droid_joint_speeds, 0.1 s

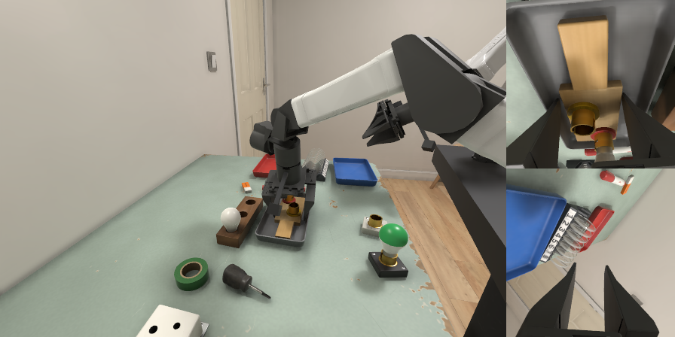R joints 27 -20 157 -16 113 72, 381 -169 150, 88 1 -48, 40 53 75, 34. L joints 21 61 53 57 73 -58, 537 105 18, 4 -32 -95, 99 17 -1, 73. Camera 377 588 357, 43 -82 -38, -89 -45 -5

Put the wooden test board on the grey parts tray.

[0.00, 0.00, 0.00, 0.00, 0.00, 0.00, 0.55, -0.04, -0.07, -0.03, 0.25, 0.00, -0.04, 0.00]
